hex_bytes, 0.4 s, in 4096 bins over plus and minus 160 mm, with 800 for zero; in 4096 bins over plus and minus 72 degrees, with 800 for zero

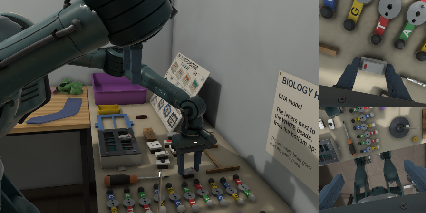R -58 173 681, 0 100 0, 24 0 -97, 110. L 111 531 853, 0 100 0, -91 0 -40, 46. Base. Camera 562, 1 35 94, 100 -4 0

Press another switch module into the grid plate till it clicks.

8008008008008008000007E9805759800800800B3B800800800
